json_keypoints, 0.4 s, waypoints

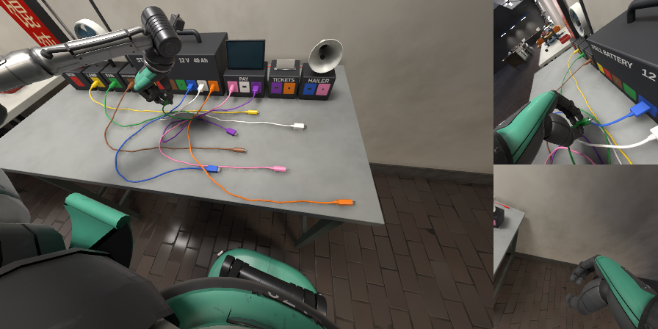R 393 -385 360, 1 1 -100, 96 -27 0, 24, tips 15 27 124, 24 66 125, 6 66 125, -10 40 66, -21 39 59. L 490 456 78, 10 6 -99, 17 -98 -4, 6, tips 14 -35 124, 24 -56 126, 6 -56 125, -10 -43 56, -22 -42 51. Base. Head 21 46. Camera 161 30 387, 48 25 -84, 35 -93 -8
{"right": {"points": [392.3, -386.6, 480.2, 372.1, -379.4, 360.1, 414.2, -391.1, 360.3], "thumb": [15.2, 27.2, 124.3], "index": [23.7, 65.5, 124.9], "middle": [6.3, 66.3, 125.1], "ring": [-9.8, 40.2, 66.0], "little": [-21.3, 39.2, 59.4]}, "left": {"points": [477.1, 449.3, 197.1, 491.9, 443.2, 77.4, 487.3, 469.2, 78.4], "thumb": [14.2, -34.8, 124.3], "index": [24.0, -56.5, 125.8], "middle": [5.7, -56.0, 124.6], "ring": [-10.0, -43.1, 55.5], "little": [-21.9, -41.7, 51.0]}, "base": [0.0, 0.0, 0.000], "head": [0.371, 0.801]}

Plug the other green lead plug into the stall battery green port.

{"right": {"points": [393.5, -387.0, 479.4, 373.1, -379.8, 359.4, 415.4, -391.5, 359.5], "thumb": [15.2, 26.8, 124.0], "index": [23.8, 65.9, 124.7], "middle": [6.3, 67.0, 124.8], "ring": [-9.8, 39.9, 65.6], "little": [-21.0, 39.1, 59.3]}, "left": {"points": [492.6, 464.1, 171.1, 506.8, 464.8, 51.5, 499.7, 483.4, 52.4], "thumb": [16.3, -54.0, 117.4], "index": [21.7, -45.9, 121.7], "middle": [5.4, -49.2, 121.4], "ring": [-10.1, -43.4, 55.3], "little": [-21.4, -41.5, 51.3]}, "base": [0.0, 0.1, 0.000], "head": [0.369, 0.801]}
